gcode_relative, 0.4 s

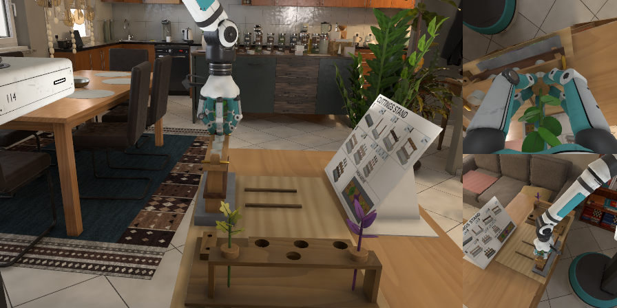R 487 374 192, 0 0 -100, 95 31 0, 25, tips 0 -20 146, 21 -6 146, 13 18 146, -11 17 145, -19 -4 145. Base. Camera 527 -672 475, -1 95 -32, 100 1 2

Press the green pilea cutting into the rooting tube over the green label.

G91 G1 X-0.3 Y0.5 Z1.9 A0.0 B0.0 C0.0 S10.7
M100 (thumb) 0.0 -5.8 4.8
M100 (index) 9.1 -2.8 8.2
M100 (middle) 4.0 4.7 6.2
M100 (ring) -4.9 7.1 8.0
M100 (little) -9.5 -2.1 8.6
